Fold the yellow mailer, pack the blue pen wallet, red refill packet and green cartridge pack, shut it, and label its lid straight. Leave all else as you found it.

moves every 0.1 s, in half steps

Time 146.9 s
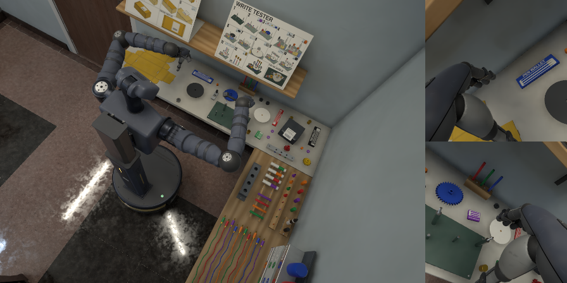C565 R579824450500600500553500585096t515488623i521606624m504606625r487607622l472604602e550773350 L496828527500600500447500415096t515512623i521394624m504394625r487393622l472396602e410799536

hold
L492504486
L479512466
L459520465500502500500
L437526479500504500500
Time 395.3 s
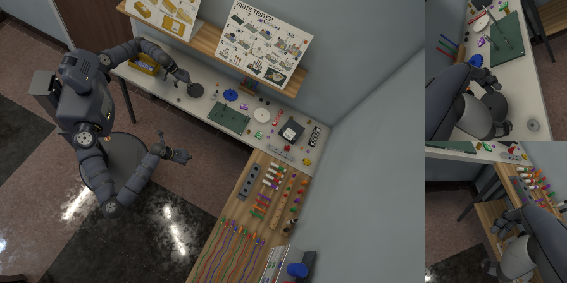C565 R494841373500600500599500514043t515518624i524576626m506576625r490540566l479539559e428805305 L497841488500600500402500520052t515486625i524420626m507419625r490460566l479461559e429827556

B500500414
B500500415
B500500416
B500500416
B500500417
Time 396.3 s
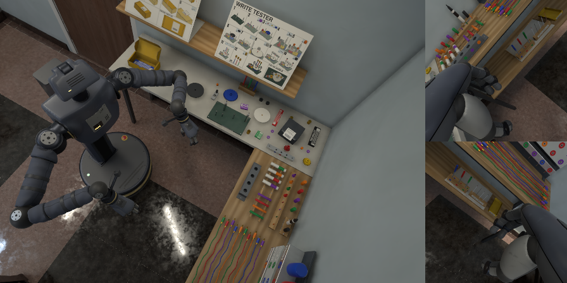C565 R435841312500600500589500454043t515518624i524576626m506576625r490540566l479539559e341805296 L505841403499600500432500574052t515486625i524420626m507419625r490460566l479461559e490827498

R502500500 B500499430
B500499433
B500499437
B500499440
B500499443
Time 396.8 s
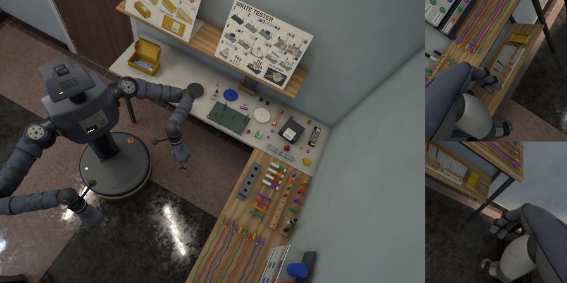C565 R403841300500600500575500433043t515518624i524576626m506576625r490540566l479539559e307805308 L493841371500600500452500588052t515486625i524420626m507419625r490460566l479461559e502827466

B500499447
B500499452
R502498502 B499499456
L502500502 B499499460
B500499464
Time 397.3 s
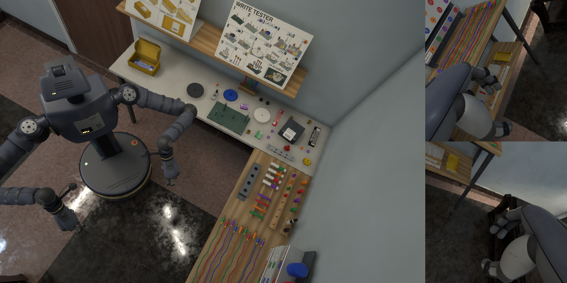C565 R380841297500600500562500421043t515518624i524576626m506576625r490540566l479539559e286805322 L481841351500600500468500595052t515486625i524420626m507419625r490460566l479461559e506827442

R500500500 B500499469
B500499474
B500499479
B500499483
R502500500 L502500502 B500499488
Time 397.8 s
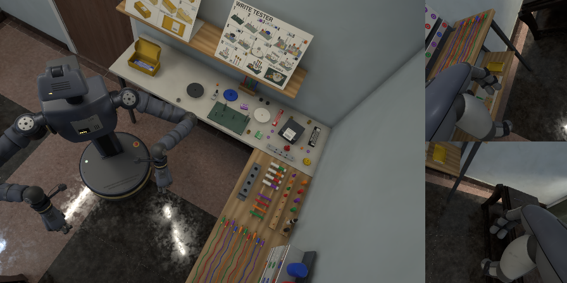C565 R368841296500600500555500417043t515518624i524576626m506576625r490540566l479539559e275805330 L473841342500600500476500597052t515486625i524420626m507419625r490460566l479461559e506827429

B500499493
R502500500 B500499499
B503499505
B508499512
B513500522
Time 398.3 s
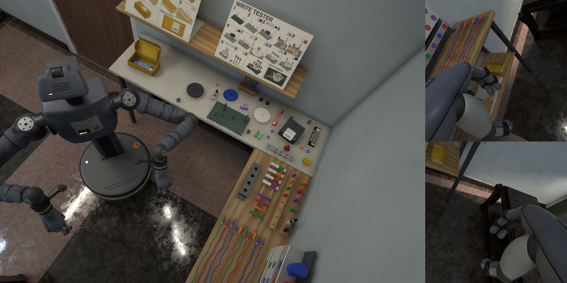C565 R369841294500600500555500417043t515518624i524576626m506576625r490540566l479539559e276805329 L474841341500600500476500597052t515486625i524420626m507419625r490460566l479461559e506827427

R503502496 L502502498 B518500532
B523500539
R504500501 B528501546
R502500500500498500500 L502500500 B533501555
B537502562
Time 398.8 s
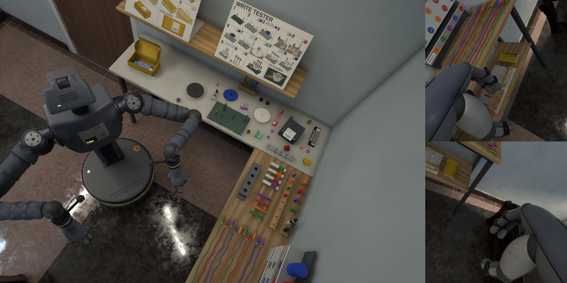C565 R396841282501600500567500426043t515518624i524576626m506576625r490540566l479539559e296805305 L493841343500600500463500593052t515486625i524420626m507419625r490460566l479461559e512827433

B540503567
R504500501 B544504572
B547504574
B550505577
B553505580
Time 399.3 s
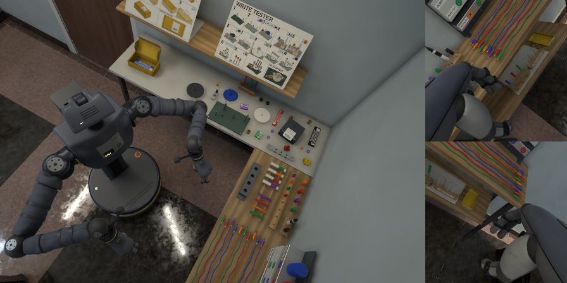C565 R448841272500600500585500447043t515518624i524576626m506576625r490540566l479539559e343805269 L526841357500600500439500579052t515486625i524420626m507419625r490460566l479461559e520827448

B555506581
B556506582
R502500502 B557506581
B558506580
L500500502 B558506581
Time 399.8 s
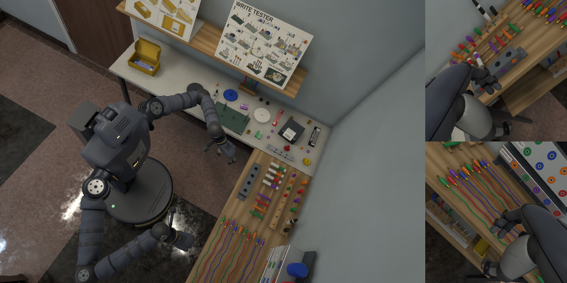C565 R512841278500600500597500476043t515518624i524576626m506576625r490540566l479539559e413805242 L558841383500600500417500556052t515486625i524420626m507419625r490460566l479461559e524827467

B557506580
B556506577
B555505575
B554505572
B551505571
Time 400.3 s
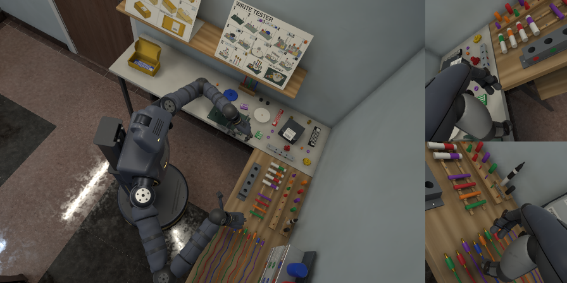C565 R569841303500600500600500506043t515518624i524576626m506576625r490540566l479539559e486805238 L581841417500600500404500529052t515486625i524420626m507419625r490460566l479461559e523827487

B548505568
B546504562
B543504556
B539503551
B534503545
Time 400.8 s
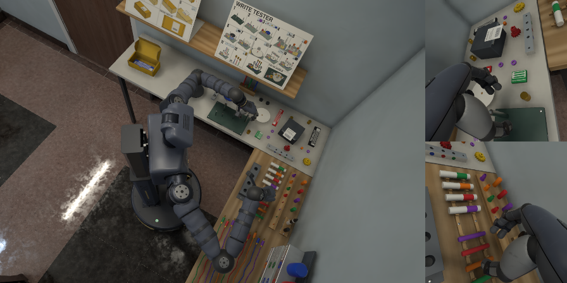C565 R607842334500600500595500531043t515518624i524576626m506576625r490540566l479539559e544805252 L591842448500600500400500504052t515486625i524420626m507419625r490460566l479461559e517827502

L498498500 B530502538
R496498499 L498498500 B526502531
R498498498 B522502524
B517501518
R499498496 L501498496 B512501511
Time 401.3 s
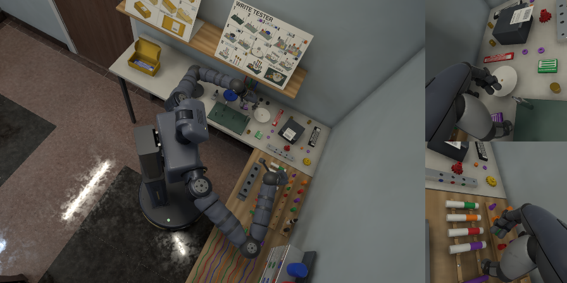C565 R623841352500600500591500542043t515518624i524576626m506576625r490540566l479539559e573805265 L594842464500600499400500492052t515486625i524420626m507419625r490460566l479461559e513827509

R497498495 L499498496 B506501506
hold
hold
hold
hold
